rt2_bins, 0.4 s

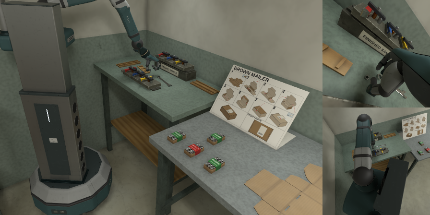R 299 -562 886, -2 -2 -100, 40 -92 1, 14, tips 17 26 107, 17 67 108, 6 44 75. Base. Camera -1338 -636 1536, 87 0 -50, 3 -100 4

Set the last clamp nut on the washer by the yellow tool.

0 128 128 118 126 128 128 221 128 128 128 128 129 128 128 128 127 128 128 128
